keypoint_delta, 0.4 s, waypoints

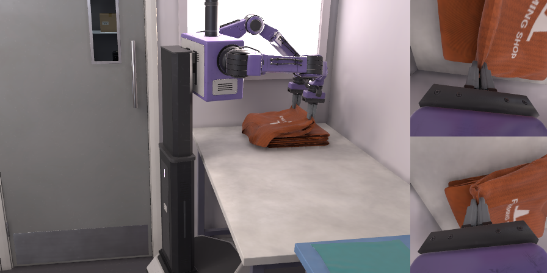R 509 604 2138, -7 100 -1, -98 -7 -17, 6. L 475 606 2341, -7 100 -1, -98 -7 -16, 8. Base. Camera 744, 0 31 95, 100 -1 0

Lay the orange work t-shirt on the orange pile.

R524527504499500500507501501 L525527503507500502498499501 B500500500
